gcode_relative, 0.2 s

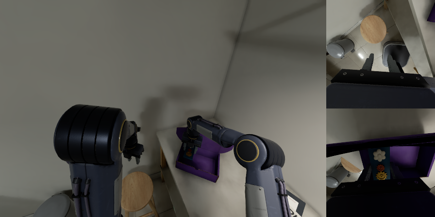R 567 28 112, -1 0 -100, -6 -100 0, 54. L 362 299 167, -1 1 -100, 0 -100 -1, 40. Base. Camera 57 30 761, 78 27 -57, 33 -95 0

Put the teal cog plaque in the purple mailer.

T1 G91 G1 X-2.2 Y0.4 Z-28.9 A0.0 B0.0 C0.0 S41.0
